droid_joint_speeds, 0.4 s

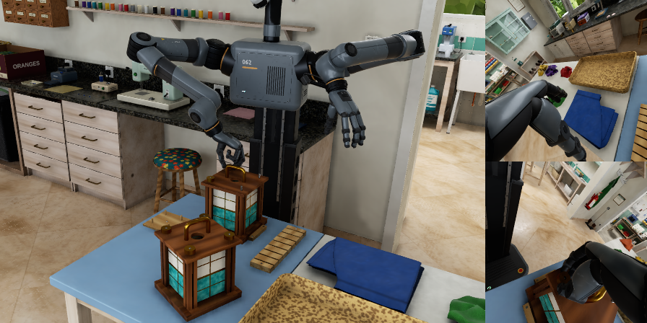R joints 85 65 -100 132 106 -36 -44, 361 -42 202, 1 -3 -100, -37 93 -3, 19, tips 17 29 123, 25 66 125, 6 63 124, -14 42 56. L joints 47 110 -37 127 -104 81 -96, 451 336 390, 0 -1 -100, -71 -70 1, 96, tips 17 13 122, 29 -106 123, 6 -107 125, -18 -107 121. Torso joints 777. Base. Camera 1789 486 824, -88 -30 -37, -33 94 3

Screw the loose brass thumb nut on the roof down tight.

[-0.21, -0.21, 0.40, -0.31, 0.52, -0.66, -1.00, 0.76, -0.005, -0.030, 0.006, 0.003, 0.022, 0.004, 0.000, 0.015, 0.004, 0.000, 0.000, 0.000, 0.00, 0.00, 0.00, 0.00, 0.01, 0.00, -0.01, 0.00, 0.000, 0.000, 0.000, 0.000, 0.000, 0.000, 0.000, 0.000, 0.000, 0.000, 0.000, 0.000, -0.003, 0.000, 0.000, 0.000]
